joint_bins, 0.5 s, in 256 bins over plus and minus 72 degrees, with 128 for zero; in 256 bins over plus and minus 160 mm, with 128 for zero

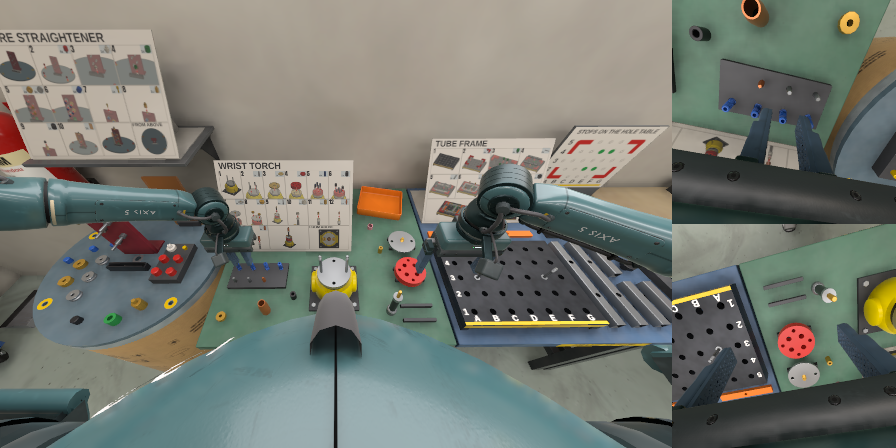R joints 60 62 -68 127 -104 94 -119, 353 -239 227, 0 1 -100, 0 100 1, 110. L joints 90 48 -123 99 -95 57 -127, 438 257 115, 0 -1 -100, -1 100 -1, 27. Torso joints 499. Base. Head 0 49. Camera 107 0 644, 66 0 -75, 0 -100 0

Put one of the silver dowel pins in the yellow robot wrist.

128 128 128 128 128 128 128 255 115 124 126 118 122 117 128 62 128 128 128 128 128 128
